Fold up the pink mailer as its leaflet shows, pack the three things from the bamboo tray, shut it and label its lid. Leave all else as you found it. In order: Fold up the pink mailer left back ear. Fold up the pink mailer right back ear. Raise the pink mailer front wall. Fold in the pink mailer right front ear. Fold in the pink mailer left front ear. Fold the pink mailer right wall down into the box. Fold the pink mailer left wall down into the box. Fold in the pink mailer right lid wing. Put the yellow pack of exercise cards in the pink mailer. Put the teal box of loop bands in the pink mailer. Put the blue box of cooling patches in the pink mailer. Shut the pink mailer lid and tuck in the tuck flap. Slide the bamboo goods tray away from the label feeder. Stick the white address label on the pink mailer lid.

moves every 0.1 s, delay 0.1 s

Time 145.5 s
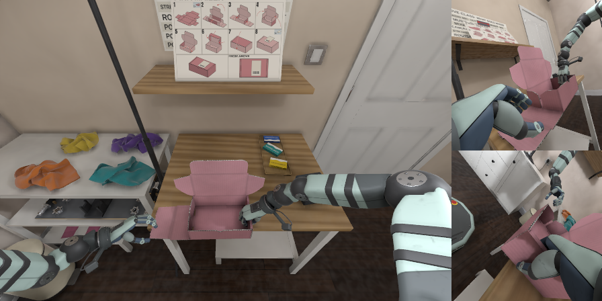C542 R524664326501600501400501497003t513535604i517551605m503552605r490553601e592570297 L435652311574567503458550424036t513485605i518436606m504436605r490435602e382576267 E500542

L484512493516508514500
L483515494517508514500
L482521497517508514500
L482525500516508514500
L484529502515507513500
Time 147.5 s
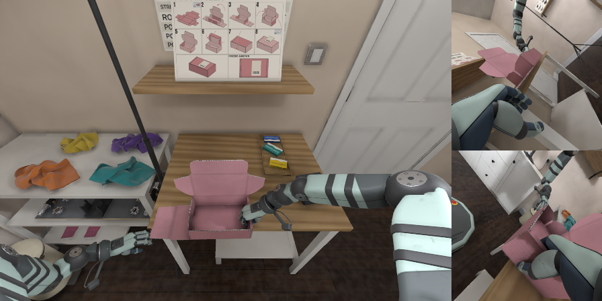C542 R524664326501600501400501497003t513535604i517551605m503552605r490553601e592570297 L422680311547585524425553461036t513485605i518436606m504436605r490436602e387595271 E500542

L522503500
L524498500500501500500
Rt504529484m500494497r500498500 L525492500
L522482502m501495501
Rm500498499r500498500 L518472502m501490501
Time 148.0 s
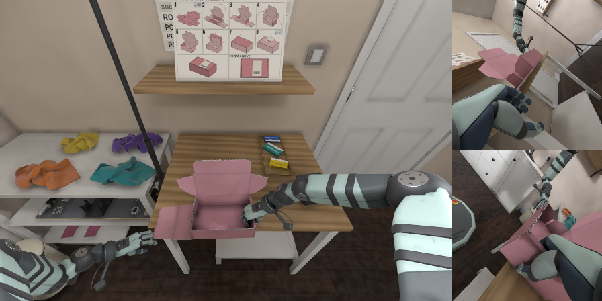C542 R527664327503600501400503498004t512529605i517545603m503546603r490551601e593570297 L428679310548584525426554460032t513485605i518436606m502444604r490436602e388593273 E500542

Rr500498500 L516464501499502503500m501487502
L517460501498502505500m502487501
Rt505531485i500487494m501495498r500498499 L516457501498502506500m502493500
Rr500497499 L520457499497501506500
L525460499497501507500m501499500
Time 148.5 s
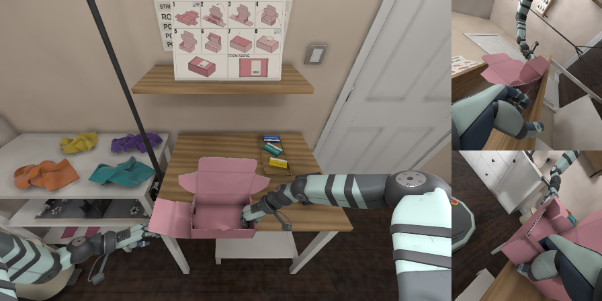C542 R525665326502600500400502497004t512531605i517547603m503548603r490549601e592570297 L435661311545586523424551460038t513485605i518436606m504432606r490436602e388571275 E500542

L529463500497501508500m500501500
L534468500496500508500m500502500e526453507
L538472500496500508500m500502500e529459507
L541477500496501508500m500502500e535464511
L537484499496501508500m500502500
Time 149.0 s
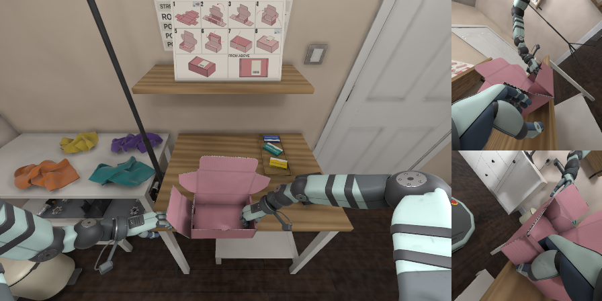C542 R525664326501600500400501497004t512531605i516547603m504548603r490549601e592570297 L450643311533593517418537457038t513485605i518436606m504433605r490436602e399546279 E500542

L507495499499500503500
L472506499502500496500m499501500
Rt504529485i500486493m500493497 L452516500503503493500
L451522500503507492500
R500503499 L457525501503510493500
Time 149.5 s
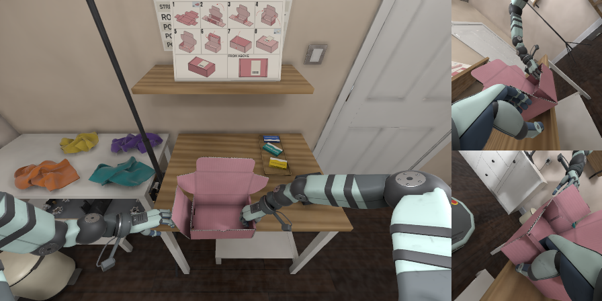C542 R524665326501600500400501497003t512532605i515547603m504548603r490549601e592571297 L448642311532593516416536459036t513485605i518436606m503436605r490436602e400544279 E500542

L464527502502513494500
L470527502502515495500
L476525502502515496500
L486516501501509498500
L495505500
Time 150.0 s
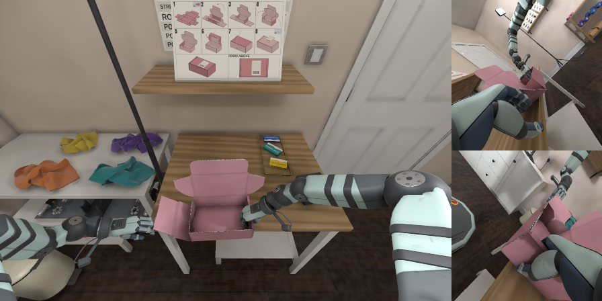C542 R525665325502600500400502497004t511532605i514547603m504548603r490549601e592570297 L430656311545589510414546480036t513485605i518436606m503436605r490436602e390566277 E500542

L500499499500500500500
hold
hold
Rt505529486i503484493 L503500508500504501500
L504500516500508501500
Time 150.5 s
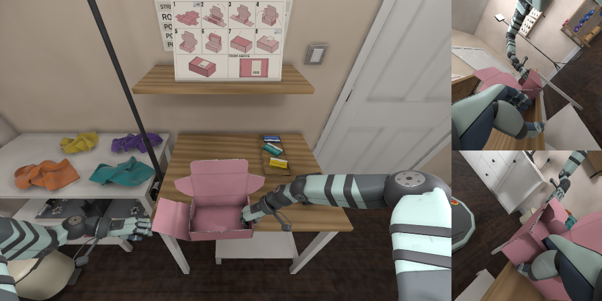C542 R525665326502600500400502497003t511532605i514547603m504548603r490549601e592571297 L429657312546588509413547483036t513485605i518436606m503436605r490436602e390570278 E500542

L504501520500510501500
L506499518500509502500
L517488511500506503500
L528476505500502505500
L533470501500500507500
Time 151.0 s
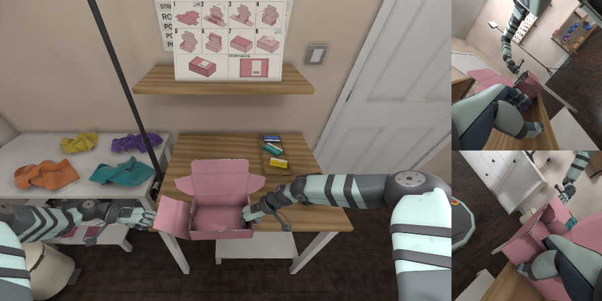C542 R525665325502600500400502497004t511531605i514547603m504548603r490549601e592570297 L434655320544590502410544496036t513485605i518436606m503437605r490436602e396567284 E500542

L535470500500500509500
L536473500499500511500
L537477500499500511500
Rt504529486m500492496 L540482501499500511500
L541487500500500510500
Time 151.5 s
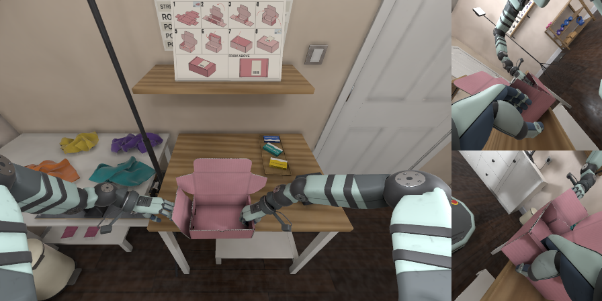C542 R524665325502600500400502497003t511532605i514547603m504548603r490549601e592570297 L452641321528596501404528495036t513485605i518436606m503437605r490436602e413543289 E500542

L536493500500500507500
L530499500500500505500
L524507500m501499500
L520513500500501501500m501497500
L515520500
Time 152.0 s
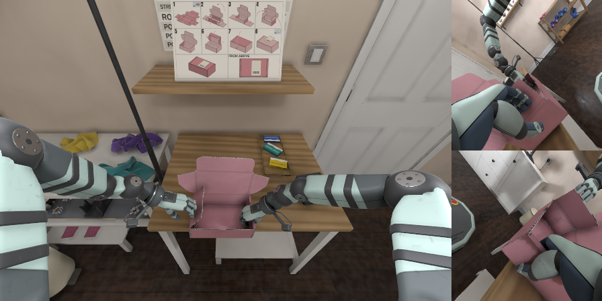C542 R524665325502600500400502497003t511531605i514547603m503548603r490548601e591571297 L466640321518598501402518495034t513485605i518439605m503439605r490436602e424538291 E500542

L510524501500500500500i500496500m500496500
L505527500m499499500
L502525500i500497500
L500516499
L500507500i500501500m500500501
